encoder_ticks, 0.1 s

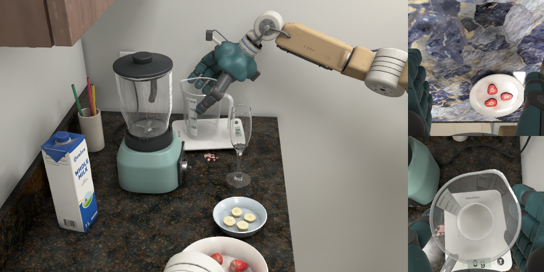R joints 38 57 62 -120 70 -106, 706 -605 145, 64 3 -77, 5 -100 0, 107, tips 0 -69 180, 43 64 184, 14 64 184, -14 64 184, -43 64 184. L joints 54 16 65 18 -116 100, 654 241 60, 0 0 -100, 0 -100 0, 156, tips 0 97 180, 43 -93 183, 14 -93 183, -14 -93 183, -43 -93 183. Torso joints 553. Camera 610 556 723, 7 -85 -52, -100 -8 -1
2475,2699,2757,679,2844,846,107,0,-69,180,43,64,184,14,64,184,-14,64,184,-43,64,184,2660,2227,2783,2255,729,3182,156,0,97,180,43,-93,183,14,-93,183,-14,-93,183,-43,-93,183,553

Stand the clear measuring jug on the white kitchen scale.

2467,2692,2755,677,2833,842,92,0,-52,181,43,58,184,14,57,184,-14,57,184,-43,58,184,2660,2227,2783,2255,729,3182,156,0,97,180,43,-93,183,14,-93,183,-14,-93,183,-43,-93,183,553
